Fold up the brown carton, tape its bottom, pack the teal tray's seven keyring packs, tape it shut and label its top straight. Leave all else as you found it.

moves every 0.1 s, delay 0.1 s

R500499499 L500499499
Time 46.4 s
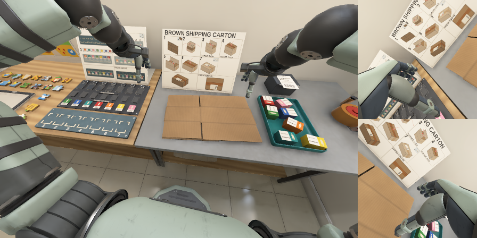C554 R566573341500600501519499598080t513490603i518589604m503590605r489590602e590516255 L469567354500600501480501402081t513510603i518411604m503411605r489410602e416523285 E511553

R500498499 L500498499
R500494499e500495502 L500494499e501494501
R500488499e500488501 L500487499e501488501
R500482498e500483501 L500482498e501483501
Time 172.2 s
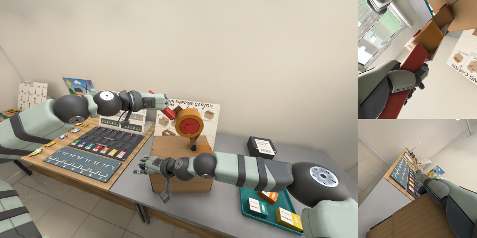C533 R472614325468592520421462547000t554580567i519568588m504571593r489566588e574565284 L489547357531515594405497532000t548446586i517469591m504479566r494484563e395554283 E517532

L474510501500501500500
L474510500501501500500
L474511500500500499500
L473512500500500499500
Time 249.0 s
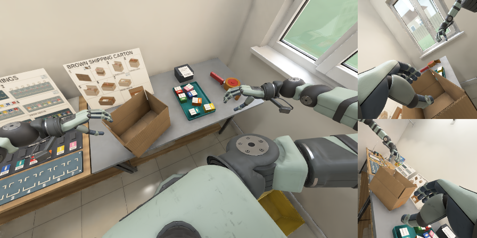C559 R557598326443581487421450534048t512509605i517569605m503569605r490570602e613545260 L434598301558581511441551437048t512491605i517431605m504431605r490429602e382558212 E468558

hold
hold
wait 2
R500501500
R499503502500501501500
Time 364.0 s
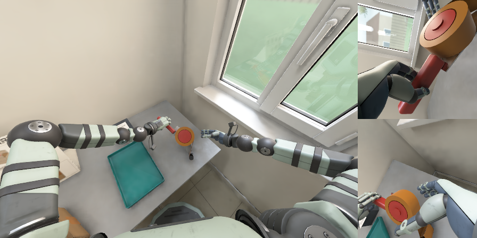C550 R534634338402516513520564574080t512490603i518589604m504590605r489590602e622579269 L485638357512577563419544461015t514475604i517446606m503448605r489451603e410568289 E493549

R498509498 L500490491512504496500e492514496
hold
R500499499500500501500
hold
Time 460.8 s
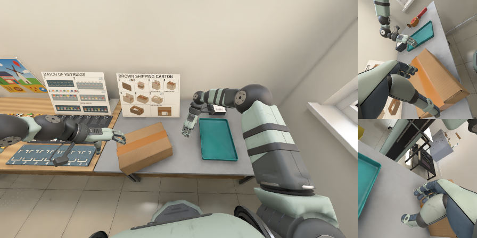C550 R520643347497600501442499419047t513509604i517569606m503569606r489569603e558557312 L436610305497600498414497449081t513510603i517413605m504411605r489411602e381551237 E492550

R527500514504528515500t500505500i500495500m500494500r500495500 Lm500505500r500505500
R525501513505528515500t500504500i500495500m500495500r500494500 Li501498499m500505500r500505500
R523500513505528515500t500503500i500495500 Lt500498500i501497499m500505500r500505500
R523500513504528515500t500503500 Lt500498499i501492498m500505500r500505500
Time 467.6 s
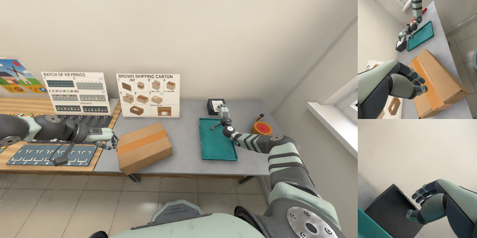C550 R573650396502558582502418558025t513520604i517557605m503558605r489558603e596600297 L435610305497600498414497449003t513468605i517452606m503452605r489452602e380551237 E492550

Rt500504500m500495500r500494500
Rt500503500i500496500m500495500r500494500
Rt500503500i500495500m500495500r500494500
Rt500504500i500495500m500495500r500494499
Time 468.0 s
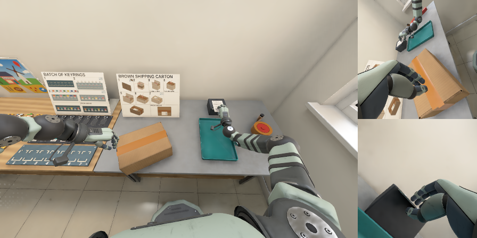C550 R573650396502558582502418558014t513525604i517551605m503552605r489550603e596600297 L435610305497600498414497449003t513468605i517452606m503452605r489452602e380551237 E492550

Rt500504500i500495500m500495500r500494499
Rt500504500i500500499m500495500r500494500
Rt500504500i500501499m500500499r500498500
Rt500501499i500497499m500498499
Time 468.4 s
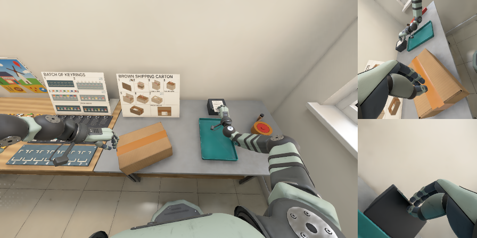C550 R573649396502558582502418558007t513528605i518548605m503548606r489545603e596600297 L435610305497600498414497449003t513468605i517452606m503452605r489452602e380551237 E492550

R501502499500500500500t500505498i500494499m500497498r501497499
R500501498t500506498r501497499
R500498493
R500495488t500504499r500497499
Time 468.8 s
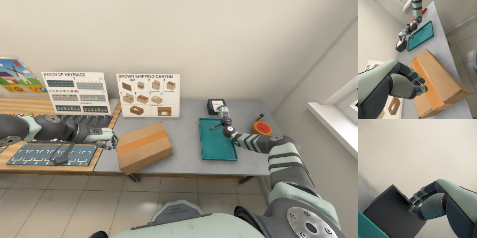C550 R573649396502557582502418557002t513532603i518546605m503547605r489545603e596600297 L435610305497600498414497449003t513468605i517452606m503452605r489452602e380551237 E492550

R500491481i499494498m500497499r500496498
R499484475
R500477475t501504499i500497499r500499499
R499473478e519486487
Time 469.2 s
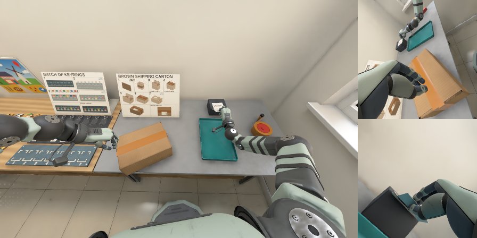C550 R573644388502558582502418558000t513533603i517543604m503544604r489542601e601596295 L435610305497600499414497449003t513468605i517452606m503452605r489452602e380551237 E492550

R499469479i500499500
R500465478
R500462476
R500462475t500503499i500497499
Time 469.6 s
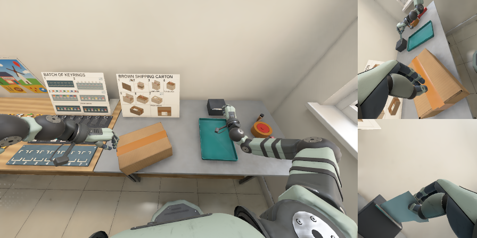C550 R573631378502558582502418558000t513534603i517544605m503544604r489543602e610588288 L435611305497600498414496449003t513468605i517452606m503452605r489452602e380551237 E492550

R500475484
R499491494
Rm500499500
hold
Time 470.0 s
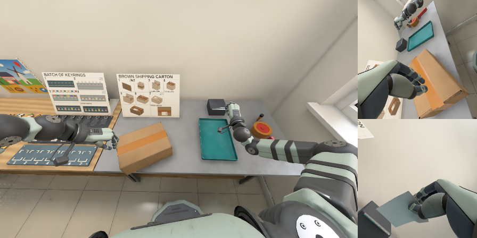C550 R573622373502558582502418558000t513534603i518544605m503545604r489543602e615583282 L435611306497600498414497449003t513468605i517452606m503452605r489452602e380551238 E492550

hold
hold
R501499498
R502499498
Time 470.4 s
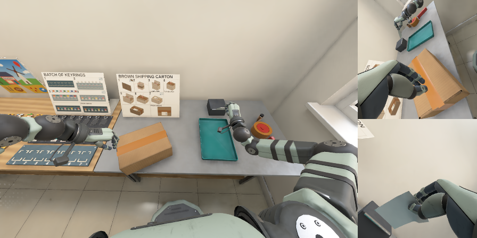C550 R573622373502558582502418558000t513534603i518544605m503544604r489543602e615583282 L435611305497600498414497449003t513468605i517452606m503452605r489452602e380551237 E492550

Ri500498500
hold
Rt500504499
Ri500497499m500498500
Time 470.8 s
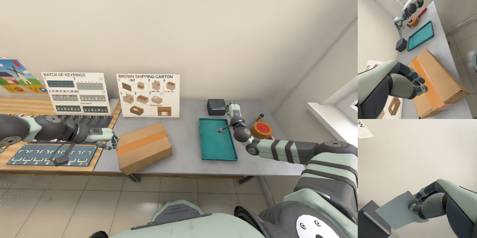C550 R573622373502558582502418558000t513534603i518544606m503544604r489543602e615583282 L435611305497600498414497449003t513468605i517452606m503452605r489452602e380551237 E492550

R489498494501495500500 L501501499
R468496483502485501500 L503505500
R453494475503478502500t500505498 L504509500
R448493473503475503500 L504511500
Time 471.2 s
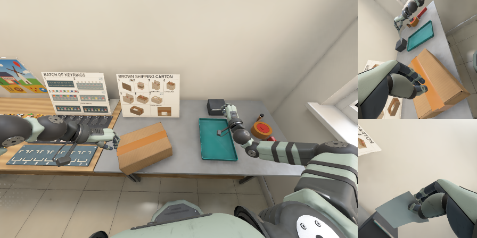C550 R564621369490556582494417556000t513533604i518543605m503544605r489543602e616583281 L436612306497600498414497449003t513468605i517452606m503452605r489452602e380551238 E492550

R447493474503475503500e498501503 L504511501
R447494474503475503500e496504505 L504510501
R447494474504474502500 L505510501
R447494475504474502500 L505510501
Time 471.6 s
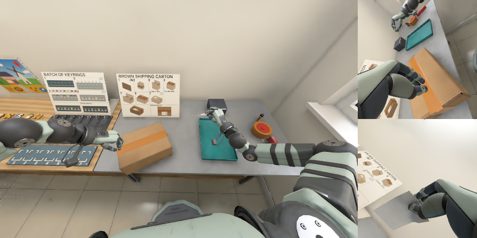C550 R539619358458551575478414547000t513534603i518543605m503544605r489543602e615583282 L438617307497600498414497449003t513468605i517452606m503452605r489452602e380551241 E492550

R447494475503475502500 L504510501
R448494475502475502500 L504509501
R450495475502474502500 L504507501
R452497476502473501500t500505499m501498499 L503505500
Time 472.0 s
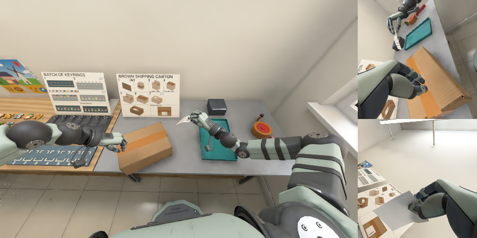C550 R515616347431547555465412531000t513534603i518543605m503544605r489543602e610583289 L440621307497600498414497449003t513468605i517452606m503452605r489452602e381551243 E492550

R454498477501472499500 L502504500
R456499478501472498500
R457500477501472497500
R458500477501471497500e467499522
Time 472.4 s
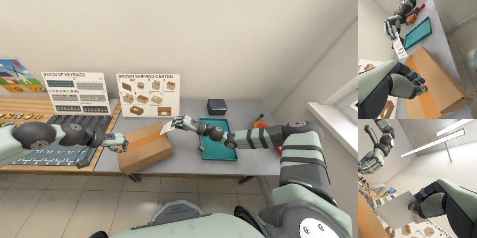C550 R494616336415547523454412513000t513534604i518544605m504544605r489543602e599581299 L440623308497600498414497449003t513468605i517452606m503452605r489452602e381551245 E492550

R458500478500471497500
R457500478500472497500i499496499m500497498
R456500478501472497500
R456500478501471496500
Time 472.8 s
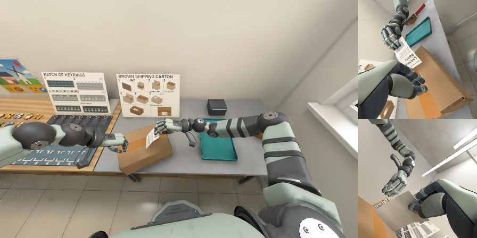C550 R475616325415552486449414491000t513534604i518544606m504543604r489543602e582581309 L440623308497600498414497449003t513468605i517452606m503452605r489452602e381551245 E492550

R465500481500477497500
R483499489500489499500
hold
hold
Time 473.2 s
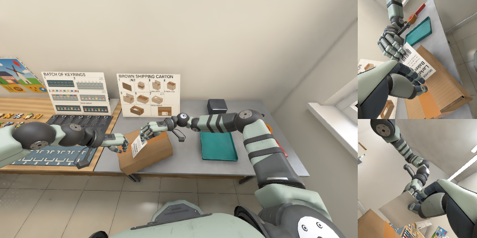C550 R464617319424555464451416477000t513534604i517543606m504543604r489543602e565583313 L441623308497600498414497449003t513468605i517452606m503452605r489452602e382551244 E492550

hold
hold
hold
R500501500
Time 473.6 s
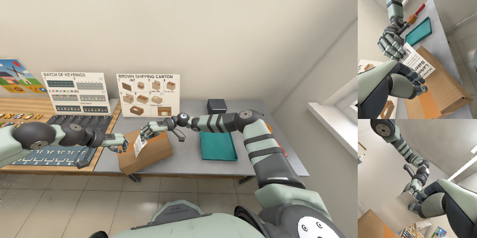C550 R464617319424554465451416477000t513534604i517543606m504543604r489543602e565583314 L441623308497600498414497449003t513468605i517452606m503452605r489452602e381551244 E492550

hold
hold
R502499499
hold
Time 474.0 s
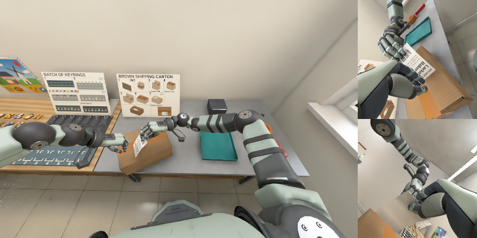C550 R463617319424554465451416477000t513534604i517543606m504543604r489543602e564584314 L441623308497600498414497449003t513468605i517452606m503452605r489452602e381551244 E492550

R501500499 L501500499
R500507499500499500500 L505503501
R500515499 L510506504499500501500
R502518500500499500500 L513507505
R506518502500499499500 L513508505
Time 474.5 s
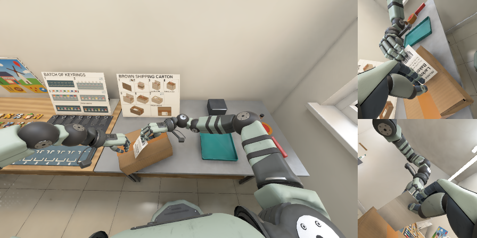C550 R463621319424554464451416476000t513534604i517543606m504543604r489543602e563588313 L443625309497600497414496449003t513468605i517452606m503452605r489452602e384550249 E492550

R509517503 L513508504
R510516503 L513508504
R511516503 L513508504
R511516503t501506498m500498500 L512508505
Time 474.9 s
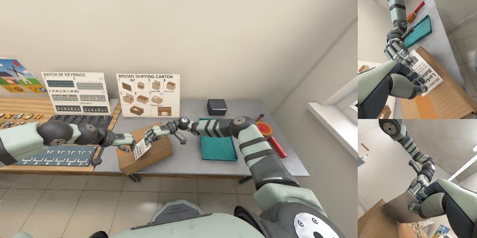C550 R467629321425555463450417476000t513534604i517543606m504543604r489543602e563593312 L448629311496600497414496449003t513468605i517452606m503452605r489452602e386549256 E492550

R507511502 L508505503
hold
L501499499
hold
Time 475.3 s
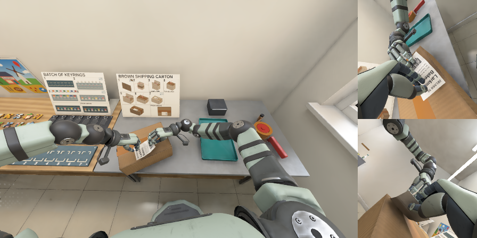C550 R469633322425555463450417476000t513534604i517543606m504543605r489543602e563595311 L451631312496600497414496449003t513468605i517452606m503452605r489452602e387549258 E492550

L501499499
hold
hold
R502498499 L502499499
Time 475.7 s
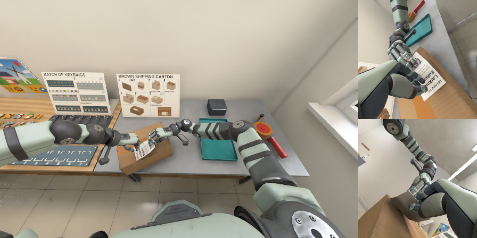C550 R469633322425555464450417476000t513534604i517543606m504543605r489543602e563595311 L451631313497600497414496449003t513468605i517452606m503452605r489452602e387549258 E492550

hold
hold
hold
L508503502
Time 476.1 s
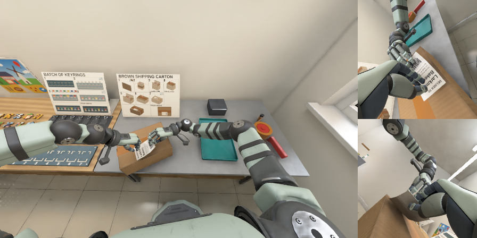C550 R469633322425555464450417476000t513534604i517543606m504543605r489543602e563595311 L451631312497600497414496449003t513468605i517452606m503452605r489452602e388549258 E492550

R500500500500501501500 L514507506
R500503500 L513512505
R501506499 L508516502
R501504499 L503515500
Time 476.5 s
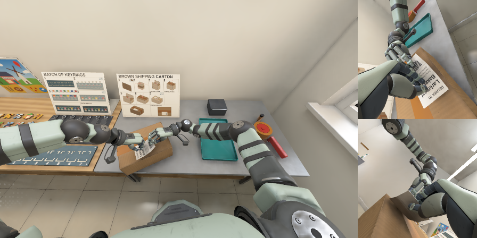C550 R469634322424554464451416477000t513534604i517543606m504543605r489543602e563597311 L456635314497600497414496449003t513468605i517452606m503452605r489452602e391550264 E492550

L500512499e499510505
L500510499
L501509498
L501507498
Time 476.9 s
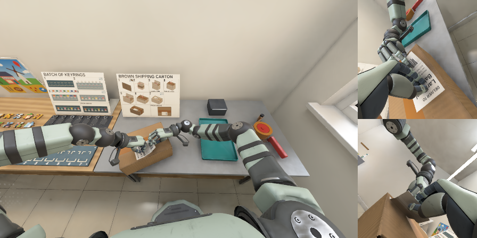C550 R469635322424555464451416476000t513534604i517543606m504543605r489543602e563597311 L456639315497600497414496449002t513468605i517454605m503452605r489452602e391553266 E492550

hold
Li501497501
Li501496501
hold
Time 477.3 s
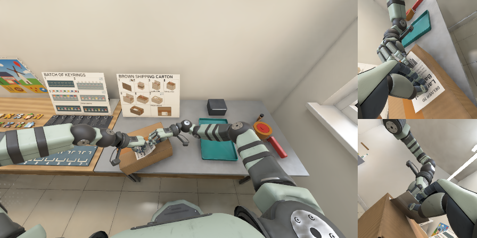C550 R469635322424555464451416476000t513534604i517543606m504543605r489543602e562597311 L456640315497600498414496449002t513469605i517455605m503453605r489452602e391553267 E492550

Lt499500499i501495501
Rt500503499i500499499m500499499 Lm500498501
Rt500501500i500499500m500499500 Li500495501
Rt500499500i500501500m500501500r500501500 Li500494502
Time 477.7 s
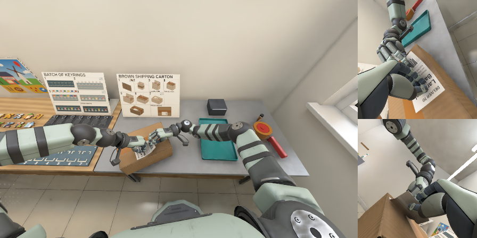C550 R469635322424555464451416476000t513533604i517543606m504544605r489543602e563597311 L456640315497600498414496449002t513469604i518455604m503454604r489452602e391553267 E492550

Ri500501500 Li500495501
Rt500499500i500501500m500502500r500502500 Lt500495498i500499500m500500501
R500500499t500499500i500506501m500502500r500502500 Lt501489497i500503499m500502500
Rt500495500i500509500m500505500r500506500 Lt502484494i499506498m500503499
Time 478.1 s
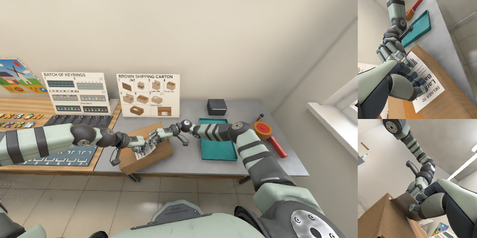C550 R469635322424555464451416476000t513531604i517542605m504545605r489544602e562597311 L456640315497600498414496449002t513469604i518454604m503454604r489452602e391553267 E492550

Rt500493500i500511499m500507500r500507500 Li499506498
Rt500492500i500509499 Lt501494498i500502500m501500500r500506500
Rt500493500i500504500r500504501 Lt501501501i500499501m500498501
Lt500506503i501496502m500496502r500499500
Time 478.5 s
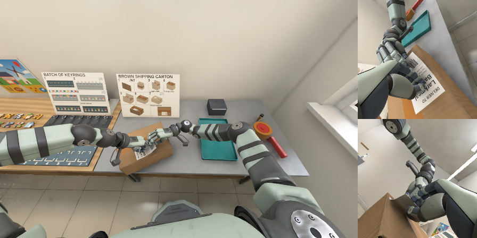C550 R469635322424554464451416476013t513525604i517552605m504551605r489551602e562597311 L456640315497600498414497449000t512463602i517456604m503456604r489453602e390553267 E492550

hold
R501499500 Lt500506502i501495502
R503499500t499500500 Li500494502
R504499501t499501500 Lt501507502m500497502
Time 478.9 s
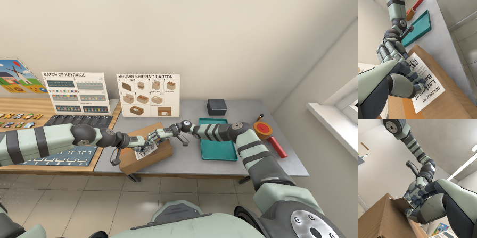C550 R469635322424555464451416476019t513521604i517553606m504552605r489553602e562597311 L456640315497600498414497449000t512464603i518456604m504454604r489453602e391553267 E492550

R505498502t500502500 Lt501508502i500493503m500496502
R505498502t500502500 L499505498t501508502
R506497503t500502500 Lt501508502m499496502
R507497503t500502500 Lt500506501i501492502
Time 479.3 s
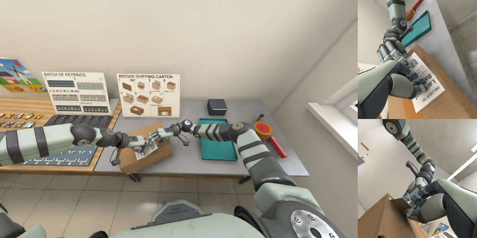C550 R470635323424554464451416476018t512522605i517552606m504552605r489553602e563597311 L456640315497600498414497449002t513468605i517455605m504453605r489452602e391553267 E492550

R507497503t501503500
R509497504t501503499 Lt500503500i501492501
R513496506 Lt500501500
R516496508501502498500 Lt500498500m500499501
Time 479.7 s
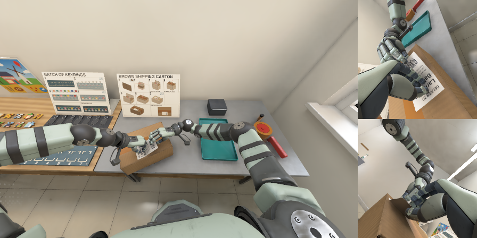C550 R472634323424554464451416477016t512524605i517552606m504552605r489553602e565597311 L457640316498600498414497449009t513473605i518452606m503451606r489452602e391553267 E492550

R519497510502504494500 Lt500496499
R519498511503508488500 Li500502500
R518499511505511483500 Lt500497499i499509499m501502499
R518501511507513480500t499501499e517448502 Li498515498
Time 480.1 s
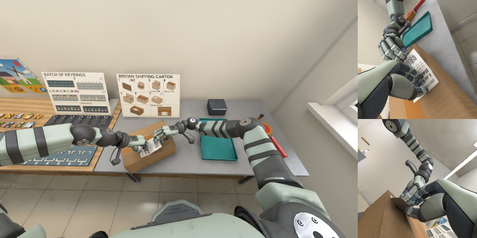C550 R477634326428562469442421478015t514525605i517552606m504552605r489553602e570589312 L457639316499600499414498449014t513470605i519437608m503450607r489452602e391553266 E492550

R516503509507513478500t499500500e513451499 Li498520496m500502499
R512505507506513479500e505457497 Li498521495
R509505506506513480500t500501501 Li499522494
R507509504504510484500 Li499516494
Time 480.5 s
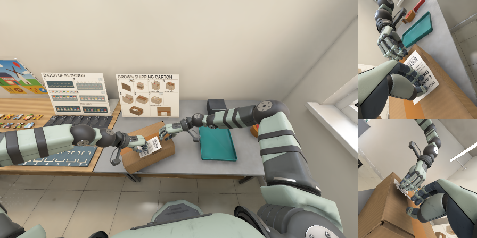C550 R483636331445583488418444486014t513525604i517552606m504552605r489553602e574568312 L456639316498600499414498449007t513469604i518446607m503452605r489452602e389554266 E492550

R504514502502505491500t500501500 Li500506498
R502514501501501497500 Li500497502
R501512500 Lt499502501i501495502m500499501
Rt498493502 Li500495502
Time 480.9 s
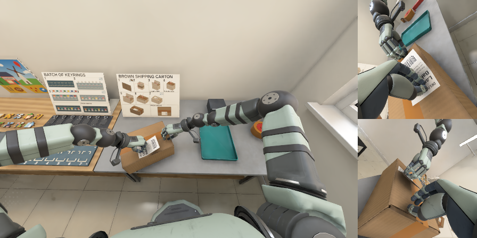C550 R487640334458591497410458492006t515533602i517552606m504552605r489553602e573562312 L456640316497600498414497449000t513468604i517457604m503454604r489452602e390553267 E492550

Rt497490503 Lm500498501
Rt497488504 Li500495501
Rt496486504 L494504497t499503501m500497501
Rt496485504 L489503494i501494502m500497502
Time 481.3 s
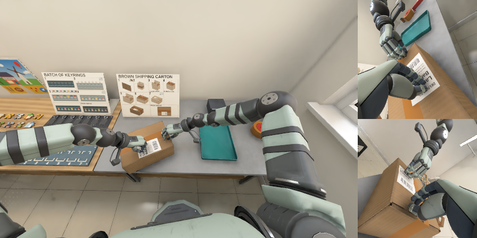C550 R487640334458591497410458492006t514534602i517552606m504552605r489553602e573562312 L456640316497600498414496449000t513467604i517455604m503453605r489452602e390553267 E492550

R497508498t496483504 L492502496t499503501
Rt495482504 L504503501t500501500
Rt495481504 L515504507t501499500i500501500
Rt495481503 L522503510m500499500
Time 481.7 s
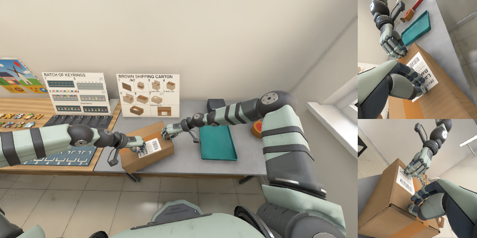C550 R487639334458591497410458492008t514531603i517552606m504552605r489553602e573561312 L456639316497600498414496449004t512470605i518453605m503453605r489452602e392553269 E492550

Rt495481503 L524503511
Rt495480503 L524503511t500499499m500498501
R500507499 L520499510i500495501
R500500500t495479503 L514492507t500498499
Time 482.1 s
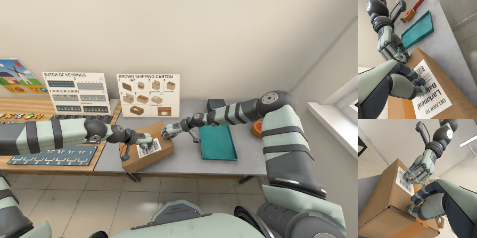C550 R486639334458591497410458492009t514530604i517552606m504552605r489553602e573561312 L465640320497600498414496449004t512470605i518454605m503453605r489452602e397552275 E492550

R500491500t495479502 L501480501
R501480499t495480501 L484469491i500501500m500501500
R501473497t498491500 L471465483m500501499e475489464
R500473496t502510499 L465466480i500502499
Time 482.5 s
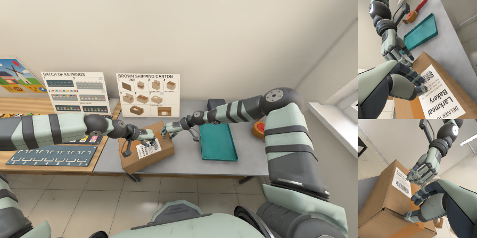C550 R487634332459591496409458492028t509512607i517552606m504552605r489553602e574557309 L465632319497600497414496449005t513469604i518450606m503452606r489452602e397547270 E492550

R499477498t504515499 L462468480
R500479500t503514498 L461470481i500501500
R500483500 L471478486
L487489493
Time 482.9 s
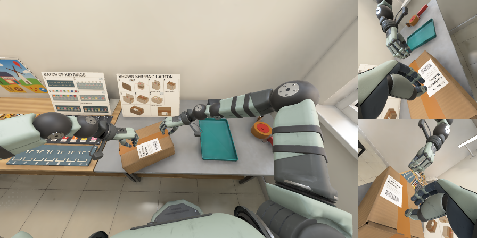C550 R487624333458591497410458492017t512523606i517552606m504552605r489553602e576551307 L449618312497600498414496449004t512469604i518452605m503453605r489452602e386546252 E492550

hold
hold
L502500500500500500500
R501499499
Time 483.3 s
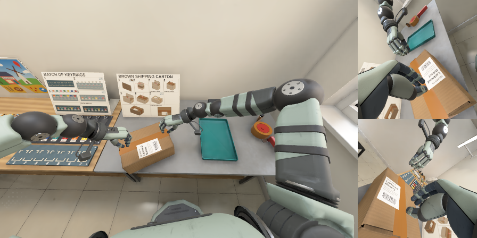C550 R487622333458591496410458492013t512526604i517552606m504552605r489553602e576549306 L445615310497600497414496449003t512469604i518453606m503453605r489452602e384546248 E492550

R501496498t500498500i501501500m500502500r500502500 L500496498t500502500i500498500m500498500r500498500
R502482498t500495500i501505500m500505500r500505500 L499481498t500506500i500494500m500494500r500495500
R504467498t500492500i500508500m500508500r500508500e510485490 L498466497t500509500i500491500m500491500r500491500
R510462494t500490500i500511500m500510500r500510500 L494463492t500511500i500489500m500489500r500491500
